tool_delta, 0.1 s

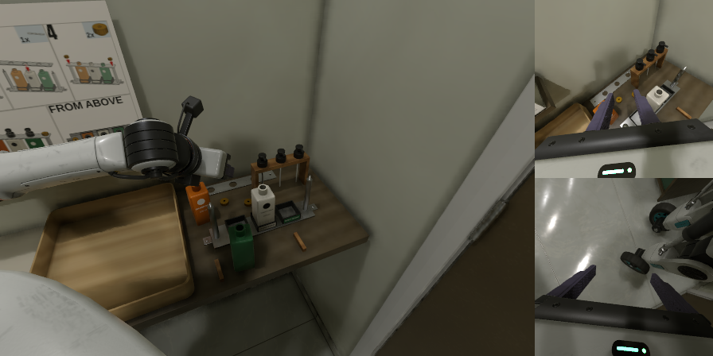R 159 884 -428, -29 94 20, 11 -18 98, 128. L -115 371 470, 16 70 69, 97 1 -23, 46. Base. Head 32 40. Camera 1368, 0 64 77, 100 0 0

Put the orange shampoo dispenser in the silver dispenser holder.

L480463503520494479500 B500500500
